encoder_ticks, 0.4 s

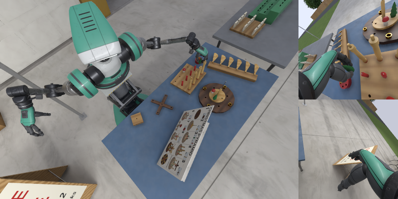R joints -52 30 130 137 -86 110 -155, 111 -508 1075, 0 0 -100, 67 -74 0, 96, tips 15 -12 123, 21 106 124, 4 106 125, -13 107 122, -28 104 102. L joints -4 52 41 107 46 -82 18, 434 577 866, -1 -1 -100, -87 -50 1, 14, tips 15 -31 124, 25 -59 126, 6 -61 125, -10 -43 56, -22 -41 51. Torso joints 179. Base. Camera 769 -191 1744, -41 25 -88, 71 69 -13
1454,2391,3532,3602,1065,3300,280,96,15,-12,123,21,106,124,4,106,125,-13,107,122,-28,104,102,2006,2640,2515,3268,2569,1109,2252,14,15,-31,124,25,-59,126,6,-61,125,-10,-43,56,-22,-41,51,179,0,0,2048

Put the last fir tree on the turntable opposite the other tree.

1454,2391,3532,3602,1065,3300,279,96,15,-12,123,21,106,124,4,106,125,-13,107,122,-28,104,102,2297,2796,2180,3022,2654,1225,2228,0,17,-43,121,23,-53,124,6,-57,123,-10,-44,55,-21,-41,51,179,0,0,2048
